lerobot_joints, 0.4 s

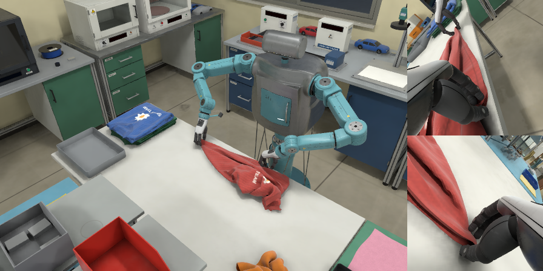R joints 76 60 -89 116 39 -55 59, 507 -234 15, 0 1 -100, 98 21 0, 26, tips 15 24 125, 21 67 125, 4 64 125. L joints 81 60 -93 114 89 -42 -28, 434 175 17, 0 0 -100, -26 96 0, 13, tips 15 -31 125, 21 -58 126, 4 -60 126. Torso joints 249. Base. Camera 1555 869 1204, -56 -57 -60, -70 72 -4
{"right_j1.pos": 76.5, "right_j2.pos": 60.1, "right_j3.pos": -88.9, "right_j4.pos": 116.4, "right_j5.pos": 38.7, "right_j6.pos": -54.7, "right_j7.pos": 59.5, "right_grip.pos": 27, "right_thumb_x.pos": 15.2, "right_thumb_y.pos": 24.5, "right_thumb_z.pos": 124.9, "right_index_x.pos": 20.9, "right_index_y.pos": 67.4, "right_index_z.pos": 125.3, "right_middle_x.pos": 3.7, "right_middle_y.pos": 63.5, "right_middle_z.pos": 125.2, "left_j1.pos": 80.7, "left_j2.pos": 59.9, "left_j3.pos": -93.0, "left_j4.pos": 113.6, "left_j5.pos": 89.4, "left_j6.pos": -41.5, "left_j7.pos": -27.7, "left_grip.pos": 13, "left_thumb_x.pos": 15.3, "left_thumb_y.pos": -31.3, "left_thumb_z.pos": 124.9, "left_index_x.pos": 21.0, "left_index_y.pos": -58.3, "left_index_z.pos": 126.2, "left_middle_x.pos": 4.1, "left_middle_y.pos": -60.0, "left_middle_z.pos": 125.5, "t1.pos": 249.0, "forward.pos": 0.0, "left.pos": 0.0, "turn_left.pos": 0.0}

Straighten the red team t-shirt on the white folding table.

{"right_j1.pos": 76.2, "right_j2.pos": 59.9, "right_j3.pos": -89.2, "right_j4.pos": 116.1, "right_j5.pos": 38.4, "right_j6.pos": -54.6, "right_j7.pos": 59.5, "right_grip.pos": 11, "right_thumb_x.pos": 15.1, "right_thumb_y.pos": 33.2, "right_thumb_z.pos": 124.0, "right_index_x.pos": 20.9, "right_index_y.pos": 59.8, "right_index_z.pos": 125.4, "right_middle_x.pos": 3.7, "right_middle_y.pos": 55.6, "right_middle_z.pos": 125.2, "left_j1.pos": 80.6, "left_j2.pos": 59.8, "left_j3.pos": -93.2, "left_j4.pos": 113.5, "left_j5.pos": 89.1, "left_j6.pos": -41.7, "left_j7.pos": -27.6, "left_grip.pos": 0, "left_thumb_x.pos": 15.4, "left_thumb_y.pos": -40.4, "left_thumb_z.pos": 124.9, "left_index_x.pos": 21.1, "left_index_y.pos": -47.1, "left_index_z.pos": 124.5, "left_middle_x.pos": 4.1, "left_middle_y.pos": -51.1, "left_middle_z.pos": 125.5, "t1.pos": 248.5, "forward.pos": 0.0, "left.pos": 0.2, "turn_left.pos": 0.0}
